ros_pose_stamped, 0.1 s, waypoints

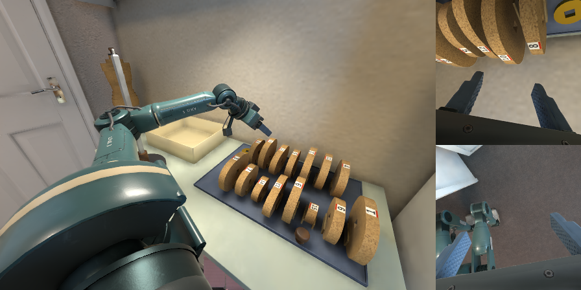R 300 -358 222, 0 0 -100, 0 -100 0, 110. L 524 437 178, 76 -13 -64, 19 98 3, 67. Base. Head 56 30. Camera 80 75 422, 49 72 -50, 83 -56 0
right_pose: {position: {x: 0.3004, y: -0.3584, z: 0.2216}, orientation: {x: 1.000, y: 0.000, z: 0.000, w: 0.000}}
right_gripper: {position: 0.1100}
left_pose: {position: {x: 0.5239, y: 0.4375, z: 0.1779}, orientation: {x: 0.094, y: 0.900, z: -0.026, w: 0.425}}
left_gripper: {position: 0.0671}
base: {forward: 0.0000, left: 0.0000, turn_left: 0.000}
head: {pan: 0.975, tilt: 0.522}

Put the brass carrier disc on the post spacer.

right_pose: {position: {x: 0.3005, y: -0.3583, z: 0.2225}, orientation: {x: 1.000, y: 0.000, z: 0.000, w: 0.001}}
left_pose: {position: {x: 0.5297, y: 0.5199, z: 0.1347}, orientation: {x: 0.210, y: 0.884, z: -0.083, w: 0.408}}
base: {forward: 0.0000, left: -0.0001, turn_left: 0.000}
head: {pan: 0.964, tilt: 0.521}
